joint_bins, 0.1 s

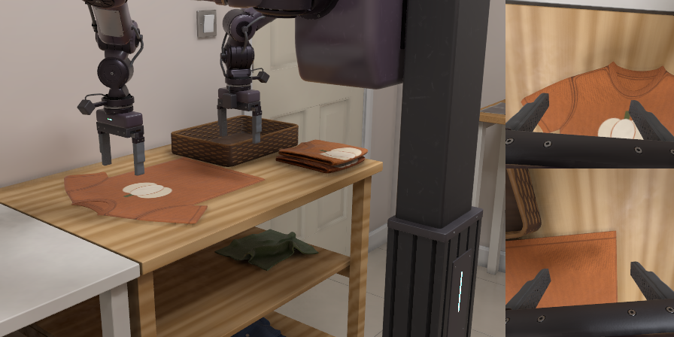R joints 98 27 -123 86 -61 9 61, 522 -156 942, 0 0 -100, -100 3 0, 110. L joints 95 34 -120 82 -64 8 48, 537 214 942, 0 0 -100, 100 -3 0, 110. Torso joints 834. Base. Camera -588 1053 1341, 63 -72 -29, -75 -66 -1

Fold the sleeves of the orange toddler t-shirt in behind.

126 127 128 126 129 128 127 162 126 127 128 127 129 128 127 162 128 128 128 128
